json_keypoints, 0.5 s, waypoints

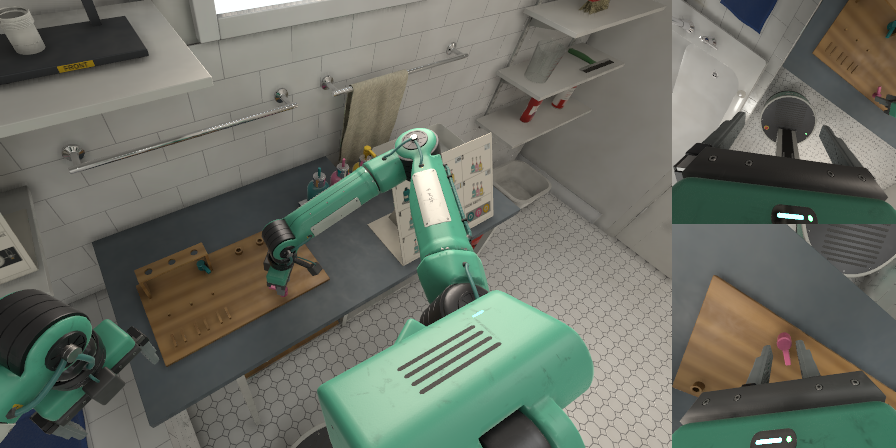R 480 -287 60, 0 0 -100, -34 94 0, 35. L 453 122 371, 0 0 -100, 0 -100 0, 110. Base. Camera 149 98 957, 29 -56 -78, -84 -54 8
{"right": {"points": [479.9, -287.6, 179.7, 489.0, -313.3, 59.6, 470.1, -261.6, 59.8]}, "left": {"points": [453.4, 121.4, 491.4, 453.2, 56.6, 371.3, 453.2, 186.6, 371.5]}, "base": [0.0, 0.0, 0.000]}

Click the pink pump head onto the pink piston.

{"right": {"points": [479.7, -287.6, 147.6, 488.6, -313.3, 27.5, 469.8, -261.7, 27.7]}, "left": {"points": [454.1, 121.8, 491.2, 453.8, 57.0, 371.1, 453.8, 187.0, 371.3]}, "base": [-0.1, 0.0, 0.000]}
